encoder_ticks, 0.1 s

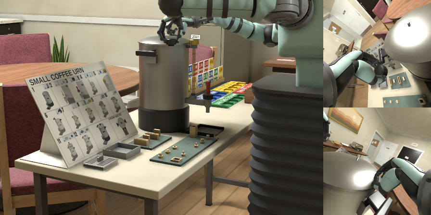R joints 44 43 -28 103 75 -49 35, 558 -85 341, 21 57 -79, 79 38 49, 0, tips 15 34 89, 16 43 91, 6 36 58. L joints 83 49 -63 119 109 -137 153, 458 113 355, 0 1 -100, -93 -37 0, 29, tips 13 -18 104, 20 -60 105, 5 -60 105. Torso joints 310. Base. Camera -330 1700 548, 45 -86 -24, -89 -46 0
2550,2543,1729,3223,2904,1487,2447,0,15,34,89,16,43,91,6,36,58,2996,2601,1337,3404,3293,488,3794,29,13,-18,104,20,-60,105,5,-60,105,310,0,0,2048

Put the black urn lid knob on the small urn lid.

2549,2541,1729,3222,2902,1489,2445,0,15,34,90,16,41,91,6,36,58,3132,2519,1246,3248,3343,523,3842,14,14,-33,101,19,-52,104,5,-54,103,309,0,0,2048
